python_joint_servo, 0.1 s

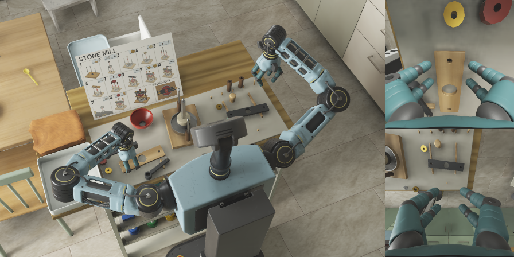R joints 130 73 -100 103 -71 114 -56, 403 -361 299, 0 0 -100, 0 -100 0, 36, tips 19 -26 131, 19 26 131, -19 26 131, -19 -26 131. L joints 100 62 -115 121 -94 74 62, 401 231 30, 0 0 -100, 100 6 0, 61, tips 19 39 122, 19 -39 122, -19 -39 122, -19 39 122. Torso joints 714. Base. Camera -530 339 1649, 51 -21 -83, -38 -92 1
right.servo_j([2.267, 1.269, -1.752, 1.801, -1.244, 1.987, -0.986])
right.gripper.move(0.036)
right.move_thumb(0.019, -0.026, 0.131)
right.move_index(0.019, 0.026, 0.131)
right.move_middle(-0.019, 0.026, 0.131)
right.move_ring(-0.019, -0.026, 0.131)
left.servo_j([1.746, 1.080, -2.005, 2.107, -1.643, 1.286, 1.084])
left.gripper.move(0.061)
left.move_thumb(0.019, 0.039, 0.122)
left.move_index(0.019, -0.039, 0.122)
left.move_middle(-0.019, -0.039, 0.122)
left.move_ring(-0.019, 0.039, 0.122)
torso.move(0.714)
base.move(0.000, 0.000, 0.000)

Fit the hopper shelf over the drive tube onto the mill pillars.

left.servo_j([1.710, 1.068, -2.019, 2.090, -1.677, 1.253, 1.088])
left.gripper.move(0.062)
